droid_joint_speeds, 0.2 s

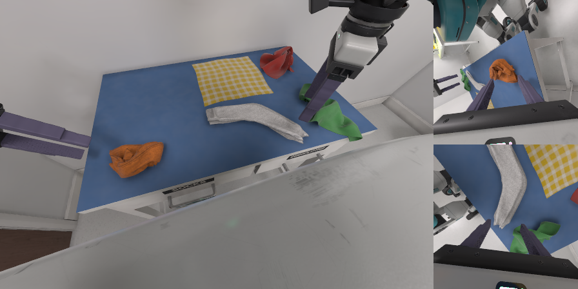R joints 110 79 -88 123 -74 106 2, 336 -345 862, 0 0 -100, 71 -71 0, 84. L joints 87 72 -81 102 131 -81 14, 400 220 844, -13 -68 -72, 22 69 -69, 68. Torso joints 181. Base. Head -19 58. Camera 135 -22 1135, 50 -17 -85, -32 -95 0

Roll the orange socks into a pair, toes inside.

[-0.03, 0.01, -0.02, 0.01, -0.03, -0.03, -0.01, 0.34, 0.08, -0.11, -0.06, 0.02, -0.10, -0.05, -0.34, 0.46, 0.013, 0.000, 0.000, 0.00, 0.00, 0.00]
